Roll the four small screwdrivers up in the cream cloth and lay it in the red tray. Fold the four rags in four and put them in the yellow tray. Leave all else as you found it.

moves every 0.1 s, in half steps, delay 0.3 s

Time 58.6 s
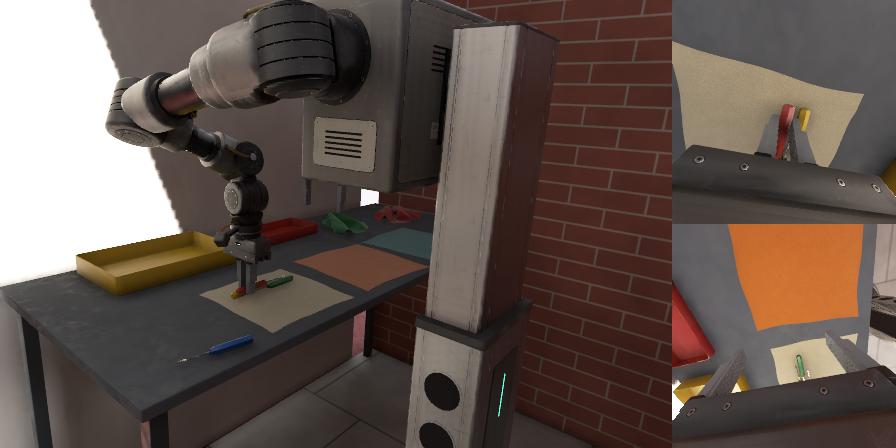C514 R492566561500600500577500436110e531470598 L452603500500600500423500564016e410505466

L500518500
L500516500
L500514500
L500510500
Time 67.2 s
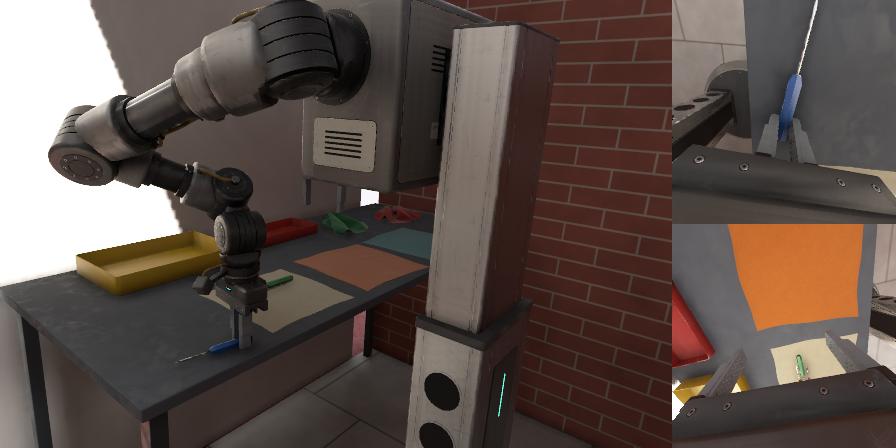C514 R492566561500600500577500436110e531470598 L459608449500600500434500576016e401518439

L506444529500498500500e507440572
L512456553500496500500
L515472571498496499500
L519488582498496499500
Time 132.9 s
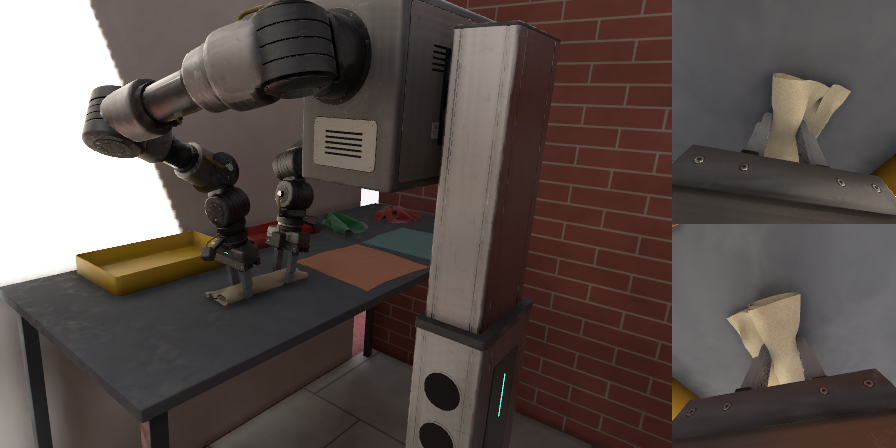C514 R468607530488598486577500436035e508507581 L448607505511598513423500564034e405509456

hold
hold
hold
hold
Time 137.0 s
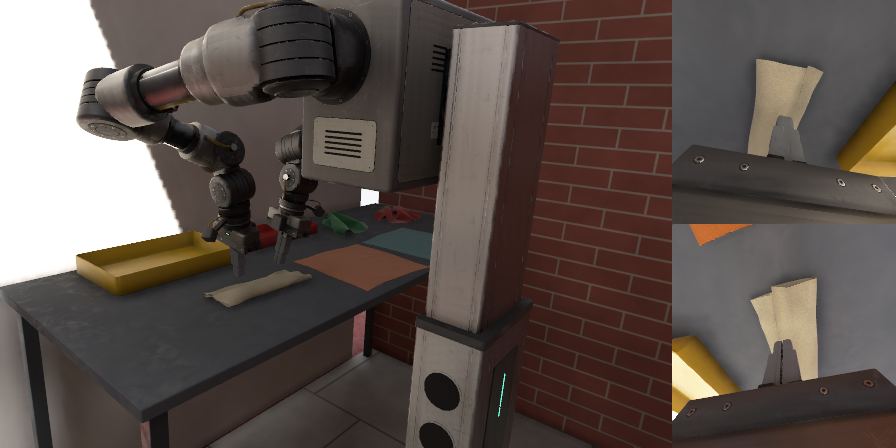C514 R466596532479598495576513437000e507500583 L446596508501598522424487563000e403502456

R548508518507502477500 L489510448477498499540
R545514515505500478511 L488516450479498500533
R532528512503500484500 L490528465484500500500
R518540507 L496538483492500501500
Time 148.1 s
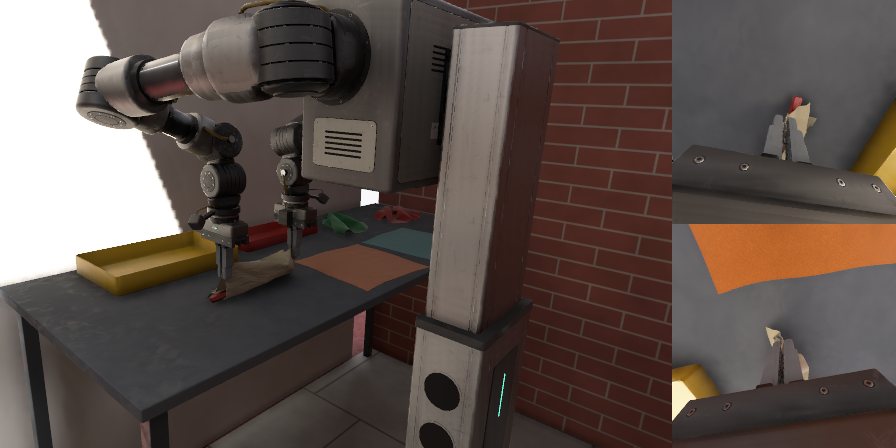C514 R475595539500600500577500436003e506496583 L441594496500600500423500564006e403498457

R507524492 L513524488
R507524492 L512522489
R508524494 L513522490
R508524494 L513524490
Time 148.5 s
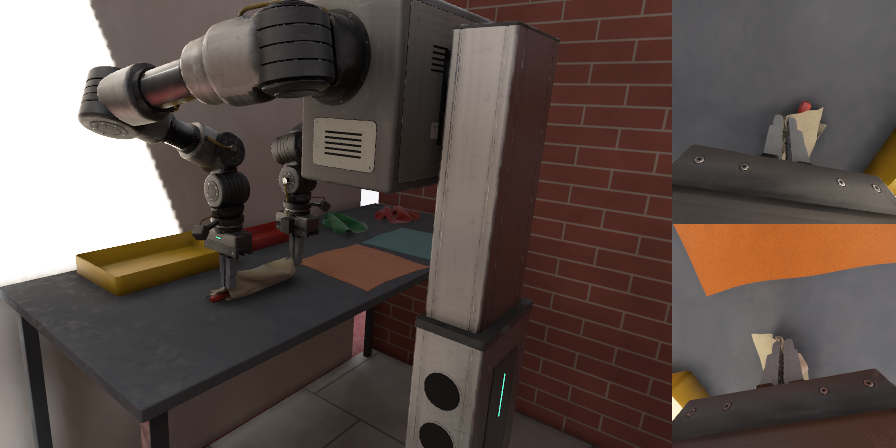C514 R477599538500600500577500436003e506499582 L443599494500600500423500564006e403502457

R508524494 L515524489
R508524494 L512522489
R507518495 L509518492
R503512497 L505512494
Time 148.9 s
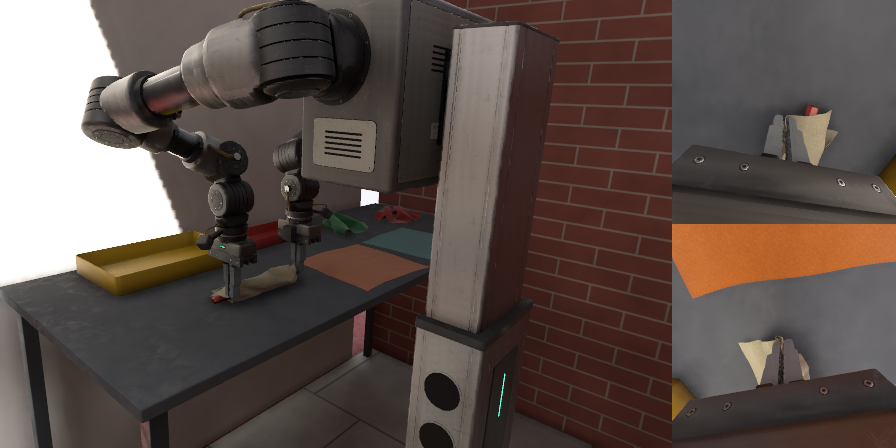C514 R478604537500600500577500436003e507504581 L446604491500600500423500564006e405507457

R501506498 L503506497
hold
hold
L500502500
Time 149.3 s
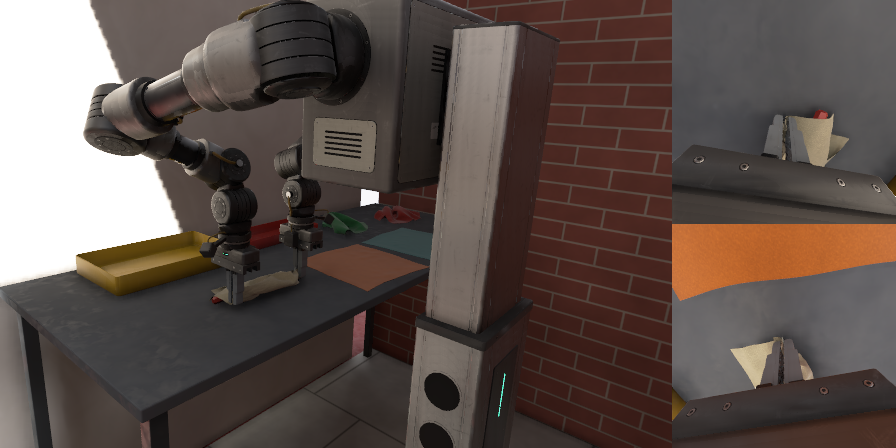C514 R479606536500600500577500436003e507506581 L447606490500600500423500564006e405509457

hold
R500502500500500500510
R500502500500500500504
R500502500500500500510 L500502500498500499510
hold
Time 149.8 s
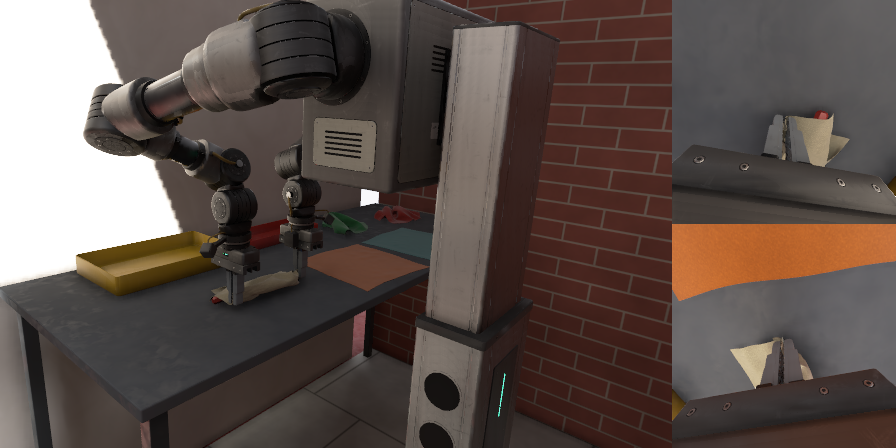C514 R479606536500600500577500436007e507506581 L447606490500600500423500564006e405509457

R500502500500500500515 L500500500500498500522
R500500500
R500500500500500500518 L500500500500500500511
hold
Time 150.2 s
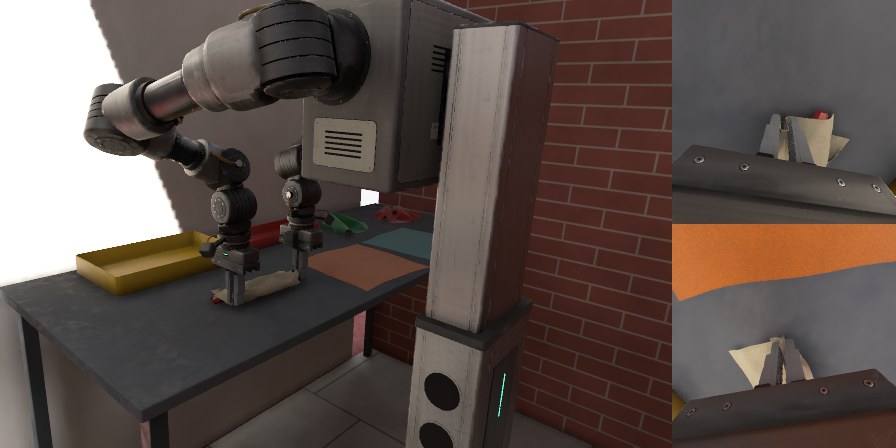C514 R479606536500600500577500436013e507506581 L447606490500600499423501564020e405509457

hold
hold
R500500500500500500511 L501500498500500500512
R500498500 L501498498
R499488502500498500510 L500488500500500500510
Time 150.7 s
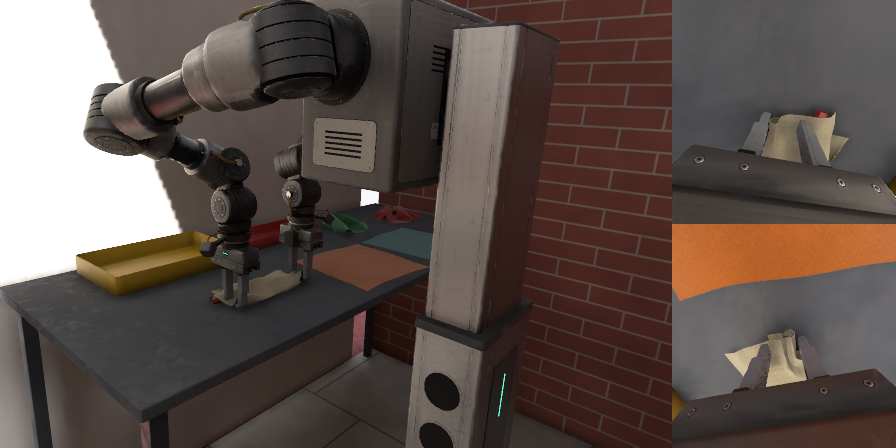C514 R479606536500600500577500436039e507506581 L447606490500600500423501564038e405508457

R497474500 L500476503
R497462500500500500510 L499464504500500500509
R498458499 L499460504
R498456499498500499509e495460506 L496458507500500500510
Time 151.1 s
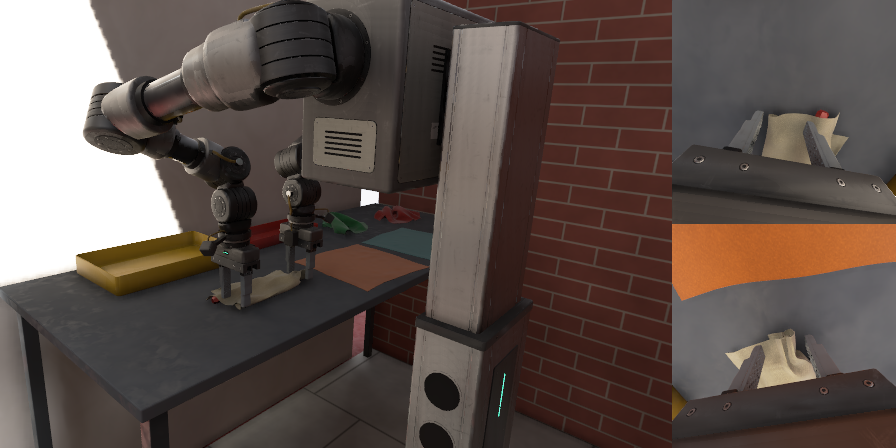C514 R479605536500600500577500436060e507505581 L447604490500600499423501564060e405508457

R497458500497500500500e499462507 L498460509501500498500
R494460500496500502510e505464512 L494460513504500495509
R489462501492500506500 L490462518508500494500
R486464501491500508508 L485464524509500492509e483470477
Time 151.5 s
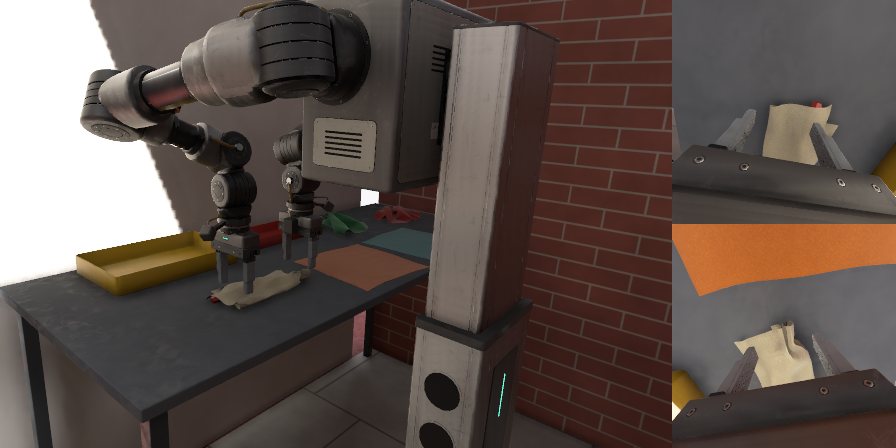C514 R479596536500600499577500436079e506499582 L447596491500600500423501564079e404502458

R483466501488500511500 L485468527511500491500e479468472
R487476500489500509503 L486474525511500491503e484478473
R490484502492500506500 L488484516508500494500
R494492500495500503500 L494492510505500497500
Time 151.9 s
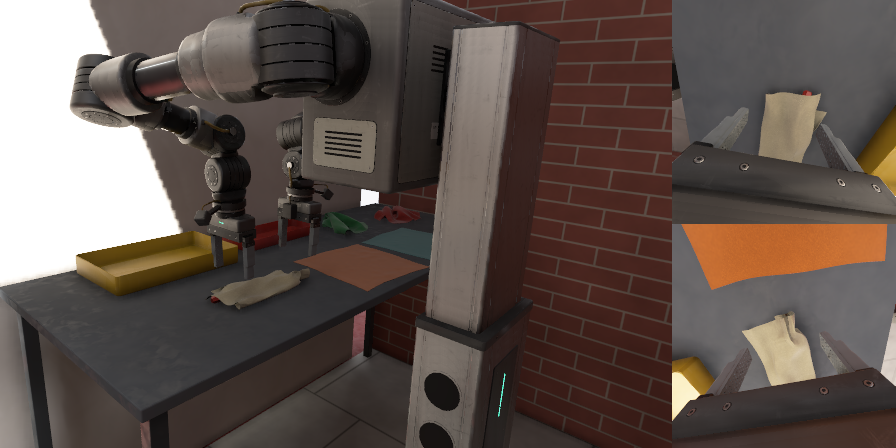C514 R477588536496600495577500436097e509493585 L445588494504600504423501564097e401496455

hold
hold
hold
hold
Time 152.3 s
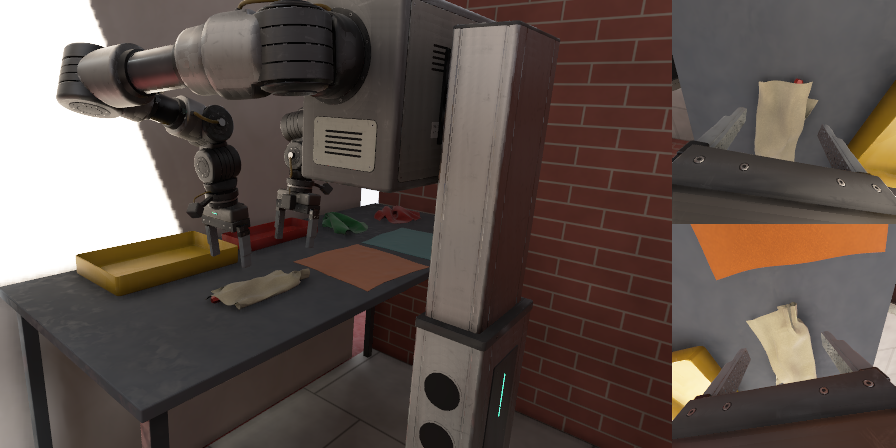C514 R475584536491599489577500436100e513491589 L443584498509599510423501564100e398493451

R495508503503500500491 L492508501499500502490
R489516506505500497472 L483516504497500503470
R481526510507500495500 L471526506493500505500
R477534514508500494470 L464534508492500506465
R474538518508500494500 L460538510492500506500
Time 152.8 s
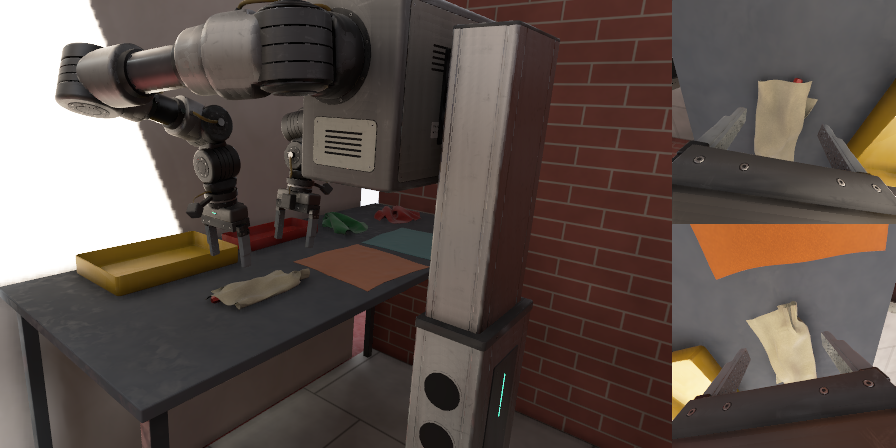C514 R474584537491599489577500436097e513491589 L442584498509599510423500564100e398493450

R474538518509500492480 L461538511493500508477
R474538515508500494500 L464538511493500508500
R477540512510500495495 L467542508493500508494
R485544511 L475548505
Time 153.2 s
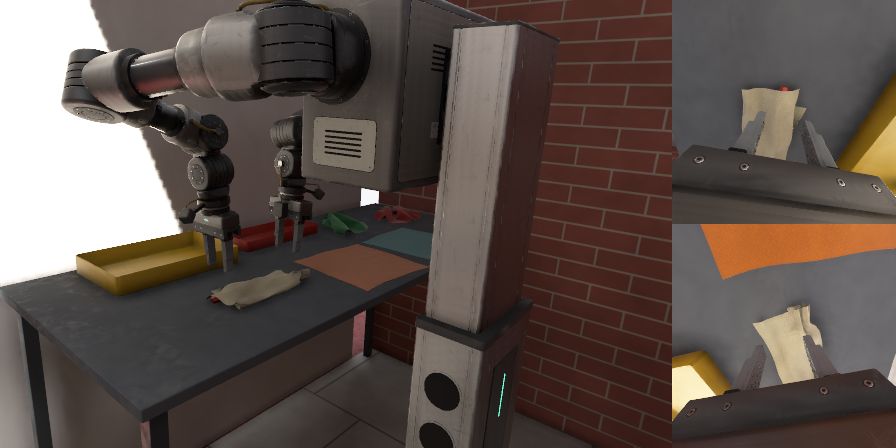C514 R470590539496600494577500436053e508494585 L436590500505600505423501564050e400496453

R492542506504500498500 L487548502497500503500
R497532503 L496538502
R498520499 L502524501
R500510500 L500512500
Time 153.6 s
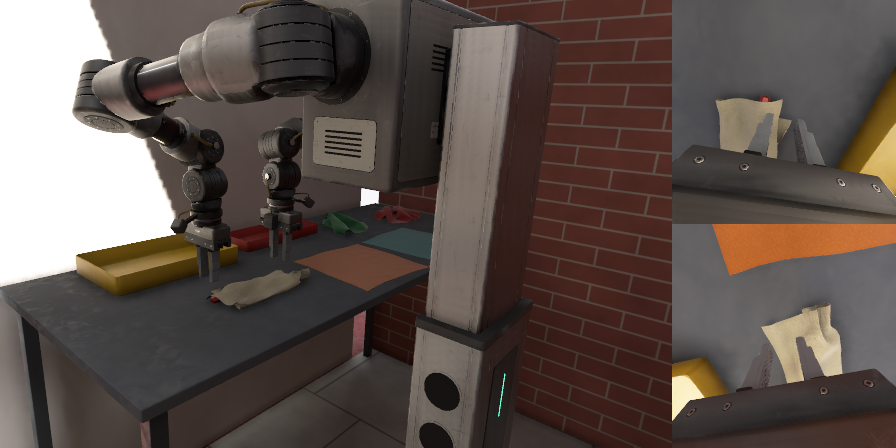C514 R465598542499600500577500436034e503498579 L429598502501600501423500564030e402500456

hold
hold
hold
L500504500
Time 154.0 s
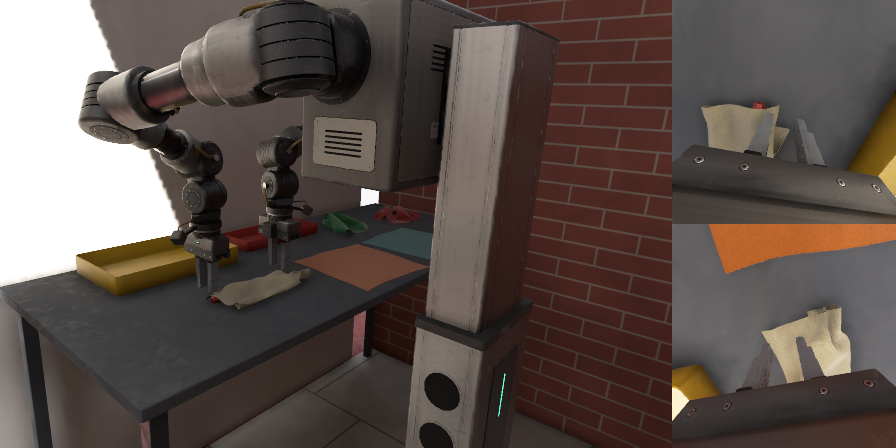C514 R465603542500600500577500436034e502501578 L429604502500600500423500564030e404504457

L500508500
L500514500
L502516501
L502518501
L502516501
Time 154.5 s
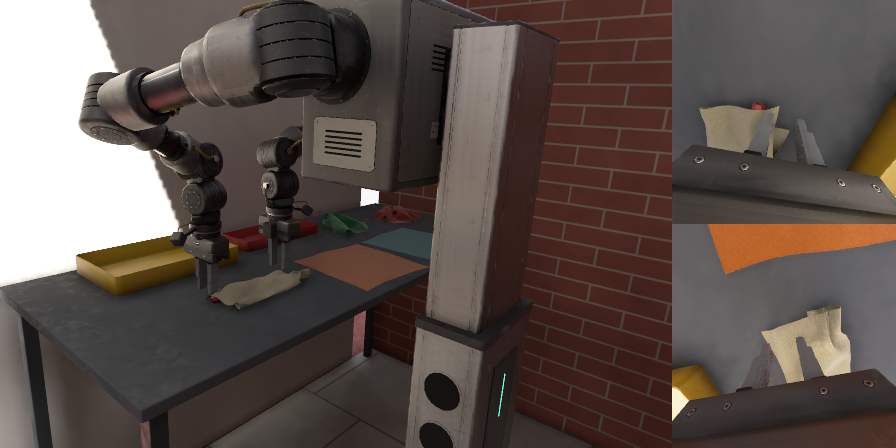C514 R465603542500600500577500436034e503502578 L428605502500600500423500564030e404504456

L500512500
L500508500
hold
hold
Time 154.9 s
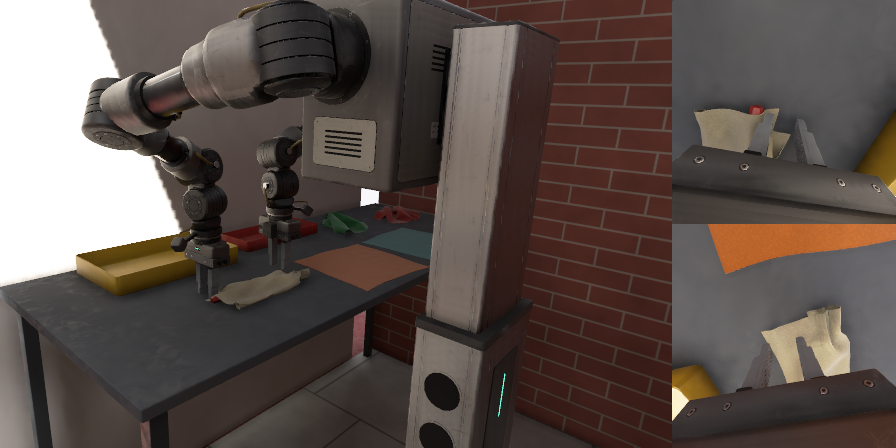C514 R465603542500600500577500436034e503501578 L429608503500600500423500564030e405506457

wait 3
L500504500
hold
L497506500
L493506505
L489504506
L488504511
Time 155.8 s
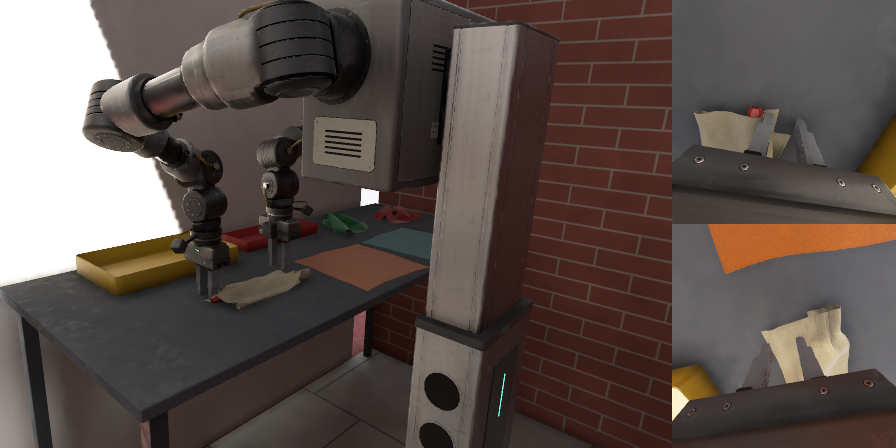C514 R465603542500600500577500436034e503501578 L429608503500600500423500564030e405507457

L487504510
L488504511
L487504510
L488504511
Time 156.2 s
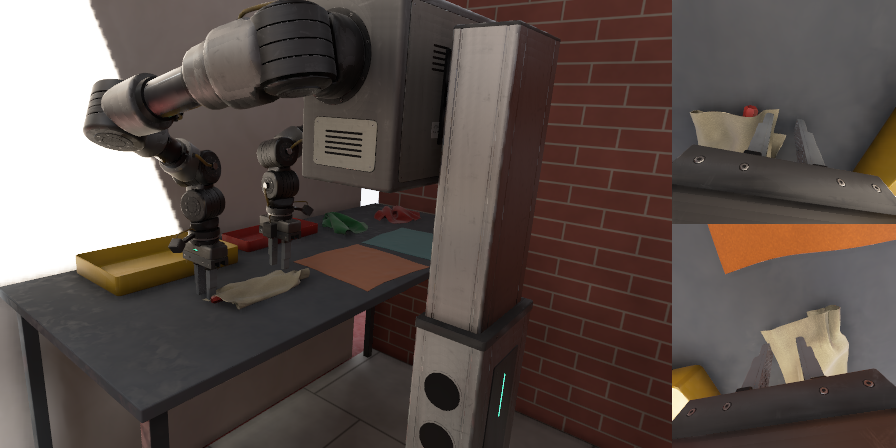C514 R465603542500600500577500436034e503502578 L427608504500600500423500564030e405507457

L488504511
L488504511
L488504511
L488504511
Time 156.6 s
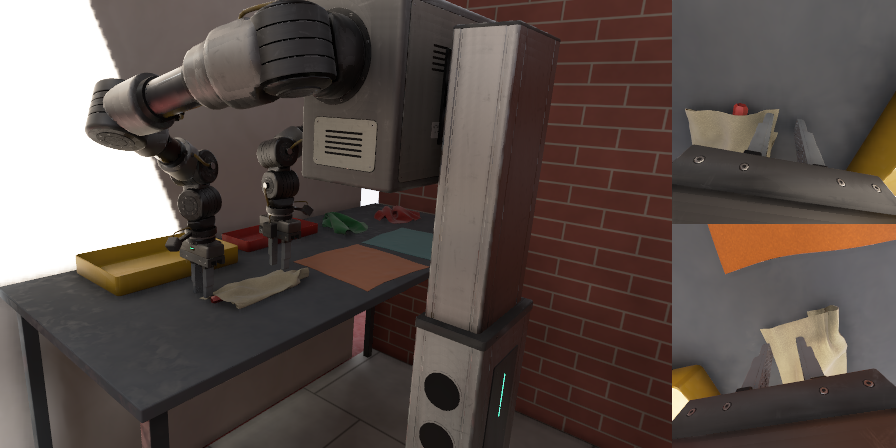C514 R465603542500600500577500436034e503502578 L425608506500600500423500564030e405507458

L491504508
L493504505
hold
hold
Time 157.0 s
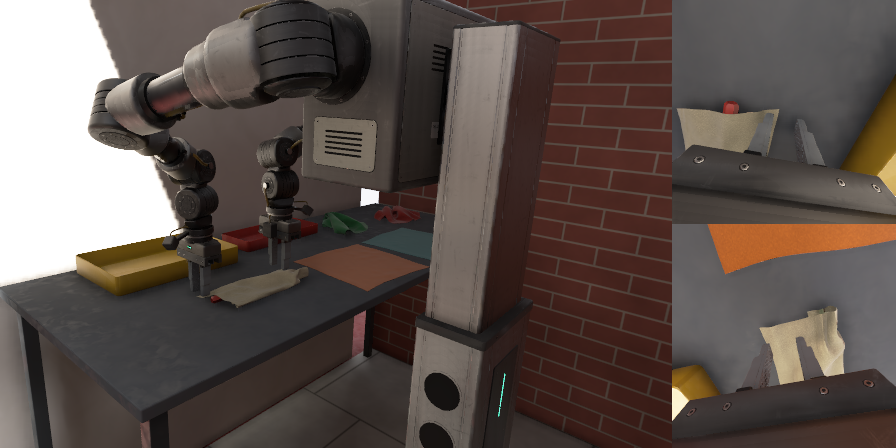C514 R465603542500600500577500436034e503501578 L423608508500600500423500564030e406506459

hold
hold
R499504502 L500500500
R499506502 L500494500
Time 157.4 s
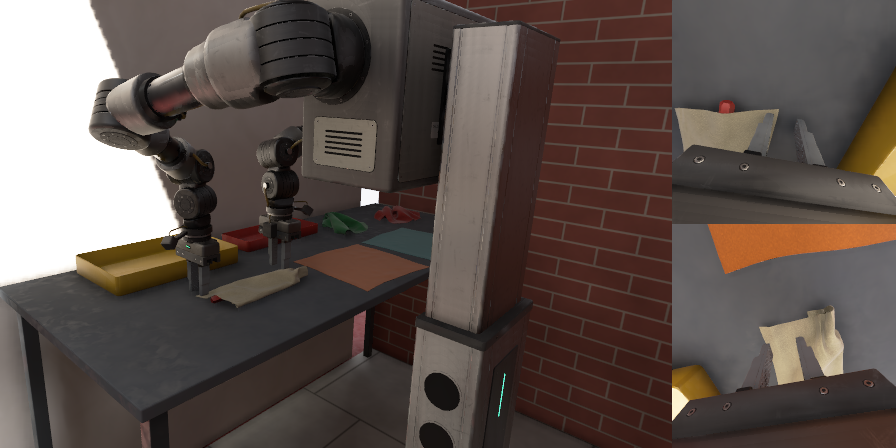C514 R465603542500600500577500436034e503501578 L422608508500600500423500564030e406506459

R500508503 L500488500
R499508504 L500484500
R499508504 L507486495
R500508503 L514490493
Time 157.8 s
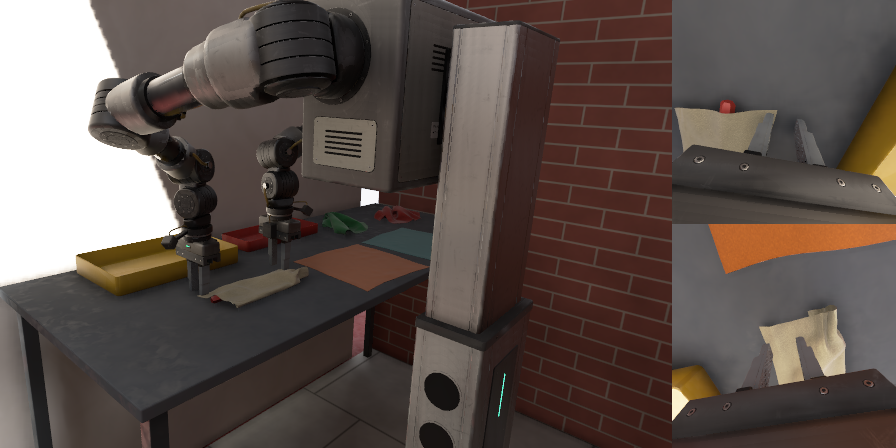C514 R465603543500600500577500436034e503502578 L422608508500600500423500564030e406506459

R500508503 L518496489
L518500489
R500504503 L518502489
R499506502 L518502489
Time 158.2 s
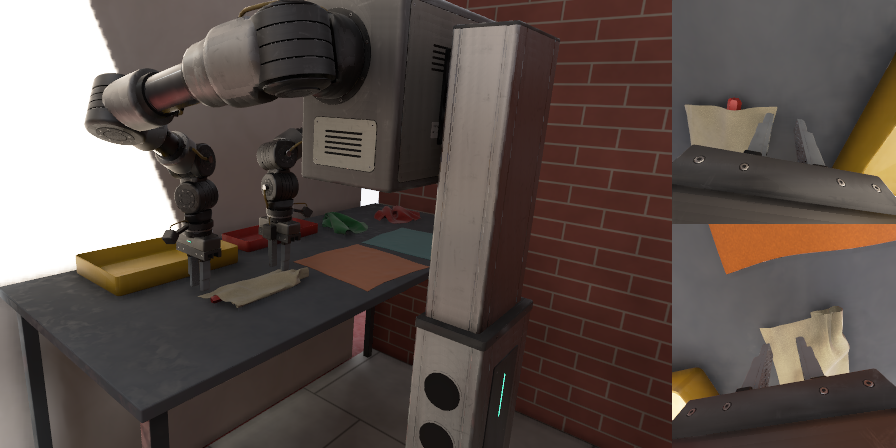C514 R465604543500600500577500436034e503503578 L423605507500600500423500564030e405504459

R499508502 L518504489
R500510500 L513510490
R500514500 L510516495
R500516500 L504520498
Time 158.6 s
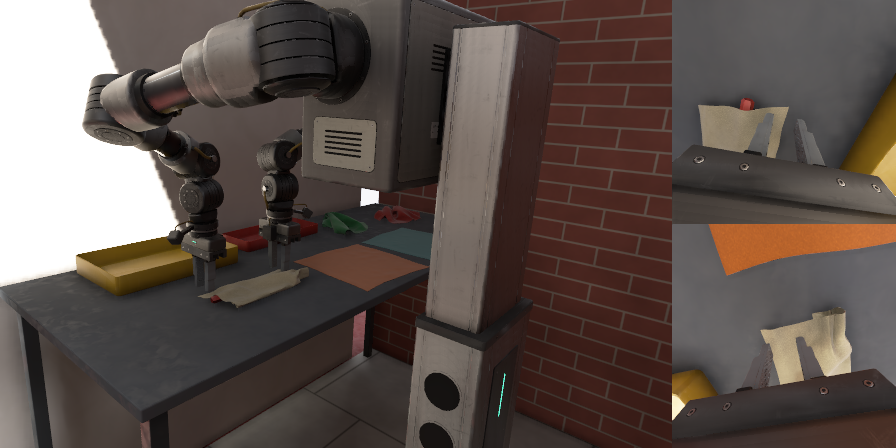C514 R465605544500600500577500436034e503503578 L427604505500600500423500564030e404505458

R500512500 L500516500
R500508500e497498497 L500512500
Re496494499
hold
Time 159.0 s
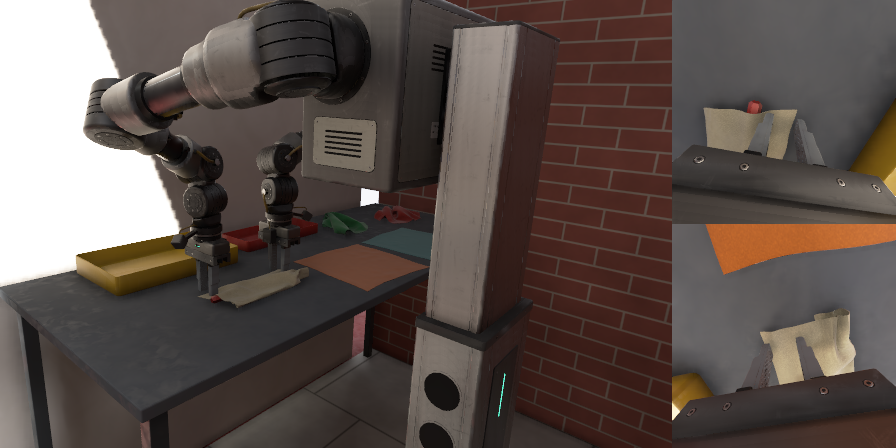C514 R465607544500600500577500436034e503505577 L428607504500600500423500564030e405507457

hold
hold
hold
R500504500 L500504500
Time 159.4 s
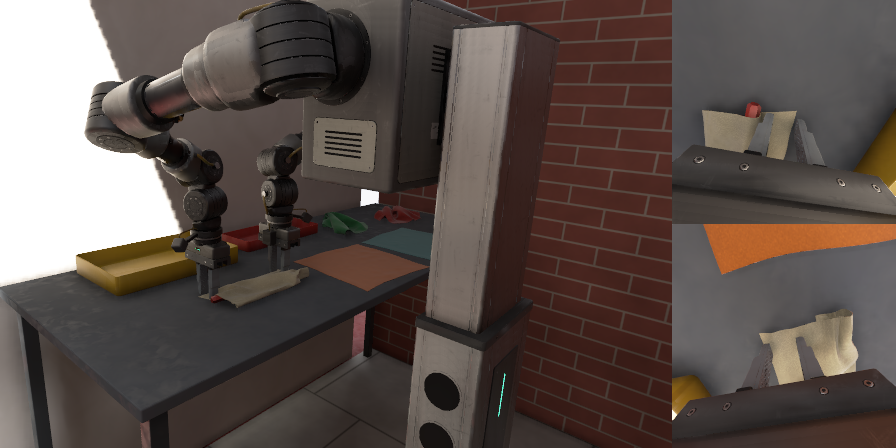C514 R465608544500600500577500436034e502504577 L429608504500600500423500564030e405508457

hold
R500506500 L500506500
R500506500 L500508500
R500508500498500499492 L500508500500500500495
R500508500
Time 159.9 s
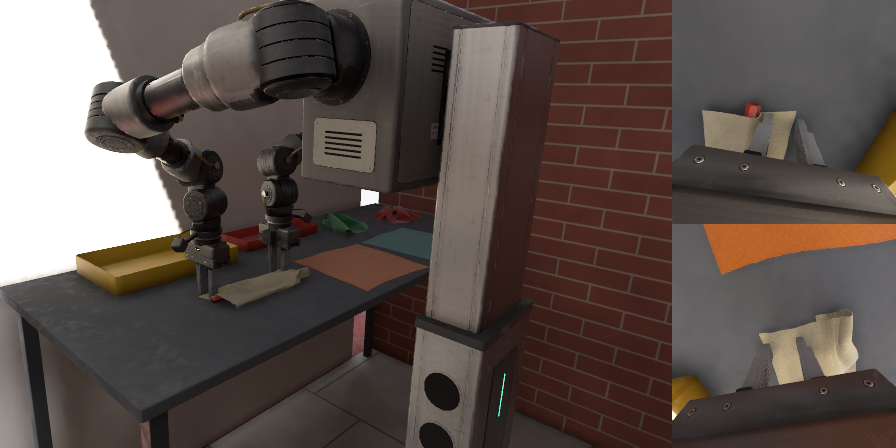C514 R465608544500600500577500436034e502505577 L428608504500600500423500564030e405508457

hold
R500508500500500500500
hold
hold
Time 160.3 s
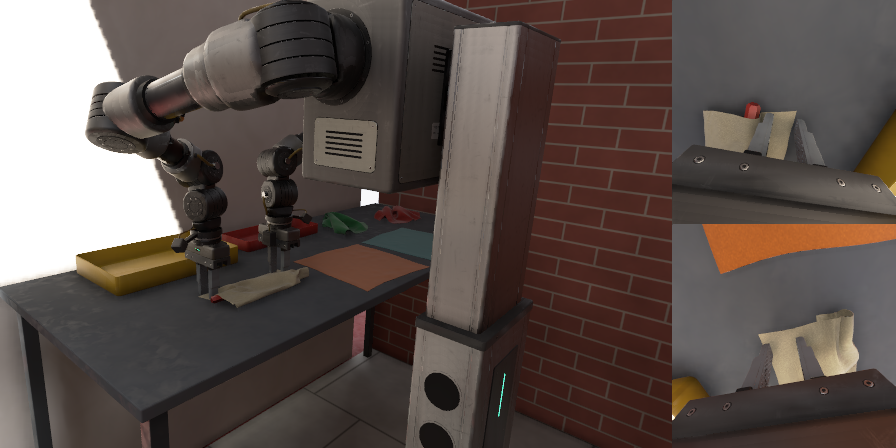C514 R465609544500600500577500436034e502505577 L429608504500600500423500564025e405508457

L500506500
hold
R501506498500500500493 L497506500500500500493
hold
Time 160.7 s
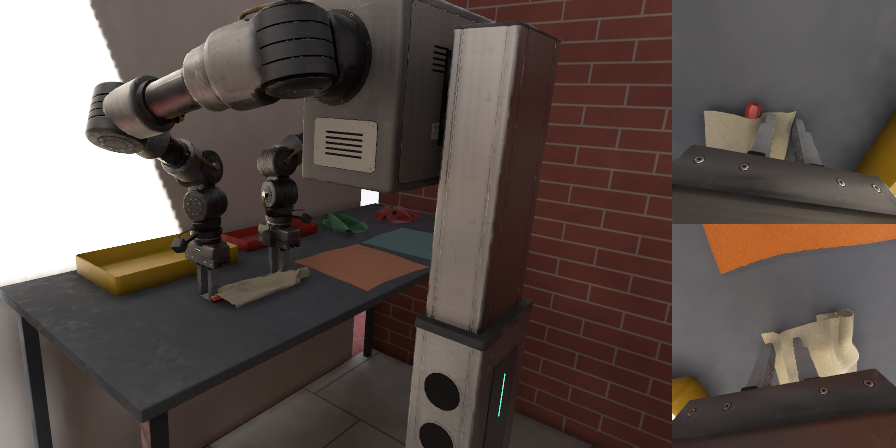C514 R465609544500600500577500436026e502505577 L429608504500600500423500564025e405508457

hold
L500506500
R502508501498500499493 L500506500500500503494
hold
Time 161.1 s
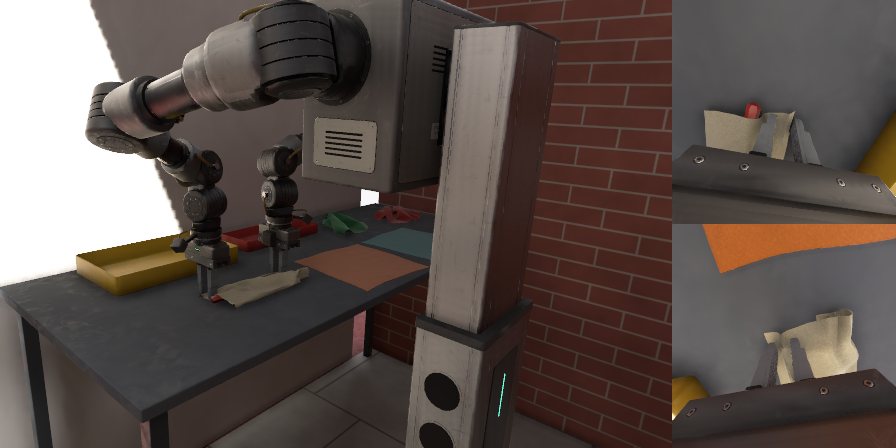C514 R464609544500600500577501436019e502505577 L428608504501600500423500564018e405508457

R502506501
L499508502
R502508501500500500494 L499508502500500500494
R500508500500500500494 L500506500500500500494
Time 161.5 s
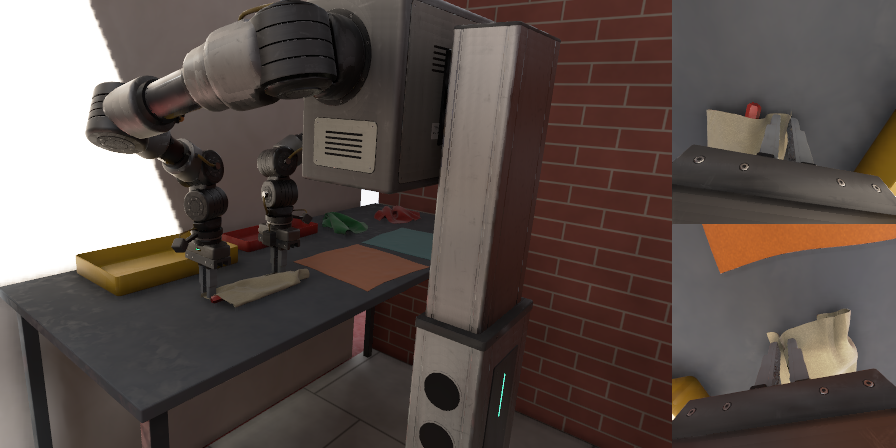C514 R465609544500600500577500436012e503505577 L429608504500600500423500564012e405508458

R500508500500500500495
L500508500500500500495
R503506500
hold
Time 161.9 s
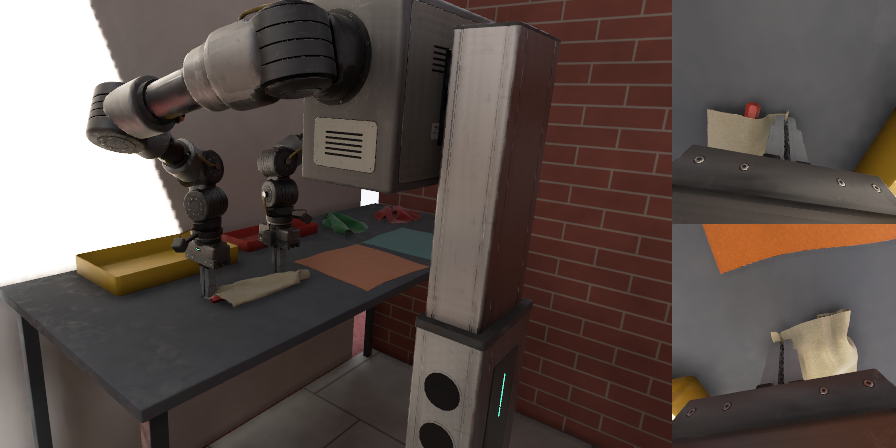C514 R465609544500600500577500436003e503505577 L428608504500600500423500564004e405508458

L500506500
R500508500
hold
hold
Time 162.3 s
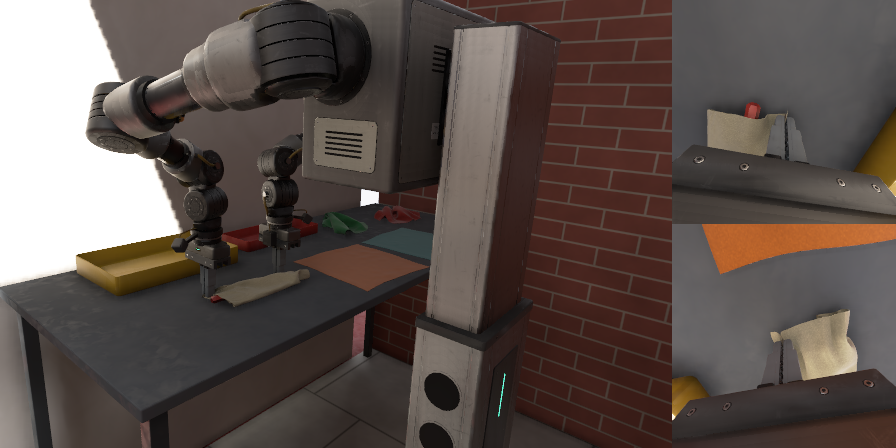C514 R465609544500600500577500436002e503505577 L428608504500600500423500564002e405508458

R500506500
L500508500
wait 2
R503500500 L501500498
R503492500 L503492497
R504480498 L504482495
R507470498 L508472494
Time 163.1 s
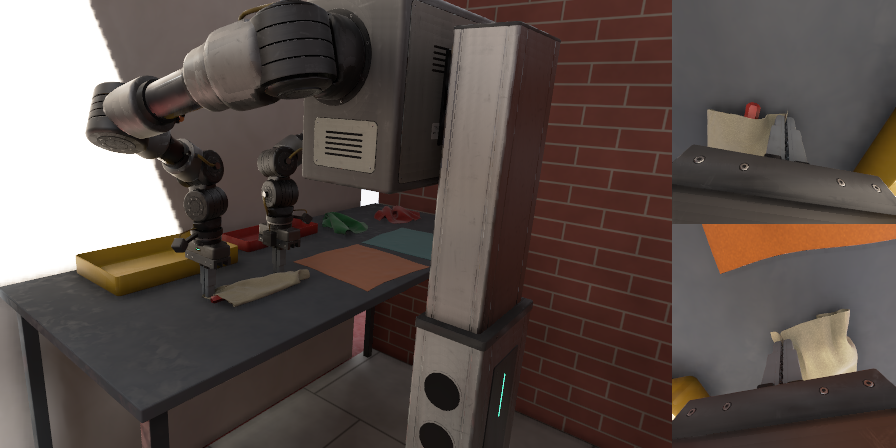C514 R465609544500600500577500436002e503505577 L428608504500600500423500564002e405508458

R510468495 L512468492
R511472494 L513470490
R515476492502502501500 L516474487502500501500
R516476490 L517476486
